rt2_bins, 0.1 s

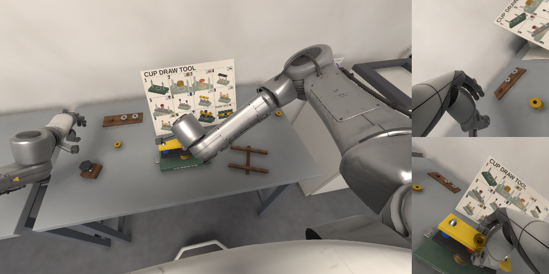R 553 -5 968, 0 3 -100, 100 -2 0, 46, tips 14 20 134, 26 82 136, 7 83 135, -11 46 62. L 660 394 998, 39 15 -91, -92 18 -36, 44, tips 14 -21 134, 25 -80 135, 7 -81 135, -11 -44 71. Base. Camera 128 -12 1554, 59 -12 -80, -20 -98 0

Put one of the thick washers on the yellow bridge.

0 128 128 128 128 128 128 130 128 128 128 128 126 128 128 127 128 128 127 129 141 115 122 127 133 125 148 128 128 128 128 128 128 128 128 128 128 128 128 128 128 128
